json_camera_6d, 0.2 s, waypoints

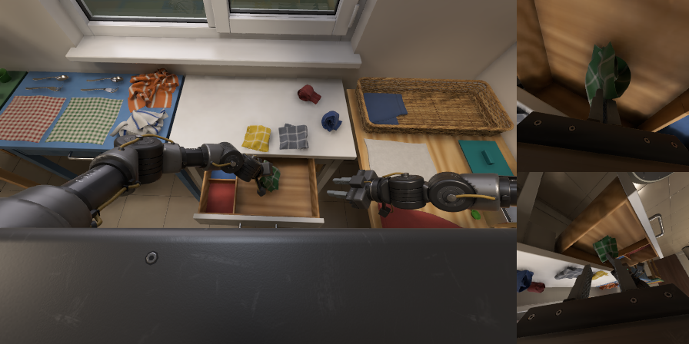R 252 51 694, -57 1 82, -52 77 -37, 40. L 29 3 878, 33 8 94, -94 13 32, 3. Base. Head 0 64. Camera 1536, 0 -43 -90
{"right": {"position": [0.252, 0.051, 0.694], "rotation": [0.633, 0.640, 0.435, -0.521, 0.768, -0.372], "gripper": 0.040}, "left": {"position": [0.029, 0.003, 0.878], "rotation": [0.092, 0.989, -0.118, -0.940, 0.126, 0.317], "gripper": 0.003}, "base": [0.000, 0.000, 0.000], "head": [0.001, 1.121]}

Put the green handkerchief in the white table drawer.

{"right": {"position": [0.252, 0.051, 0.694], "rotation": [0.634, 0.640, 0.435, -0.521, 0.768, -0.372], "gripper": 0.040}, "left": {"position": [0.014, 0.004, 0.887], "rotation": [0.100, 0.988, -0.118, -0.932, 0.135, 0.335], "gripper": 0.004}, "base": [0.000, 0.000, 0.000], "head": [0.001, 1.121]}
